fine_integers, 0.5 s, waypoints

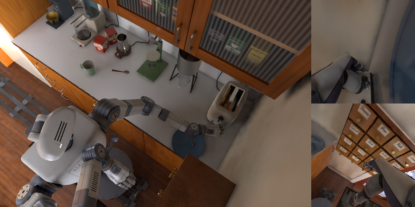R 289 50 345, 0 0 -100, 100 0 0, 96, tips 15 -12 123, 21 106 124, 4 106 125, -13 107 122, -28 104 102. L 584 634 42, 21 77 -60, -93 -3 -36, 18, tips 15 -24 124, 15 -70 126, 6 -43 75, -10 -40 66, -22 -39 59. Base. Camera 464 22 1376, -22 36 -91, 83 56 2
28935,5029,34452,-22212,-22205,1,9600,1493,-1206,12305,2112,10567,12423,394,10634,12532,-1255,10671,12162,-2816,10437,10222,58431,63367,4186,-17542,14193,4558,1788,1515,-2406,12444,1500,-7040,12606,620,-4349,7464,-968,-4002,6563,-2152,-3929,5934,0,0,0

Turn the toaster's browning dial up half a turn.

28939,5044,34449,-22214,-22209,1,9600,1492,-1200,12307,2112,10562,12425,393,10631,12533,-1256,10666,12164,-2816,10434,10224,58280,64507,4106,-17582,13914,4119,1801,1540,-2334,12446,1551,-7063,12600,615,-4347,7471,-968,-4002,6569,-2137,-3930,5944,-9,-2,0
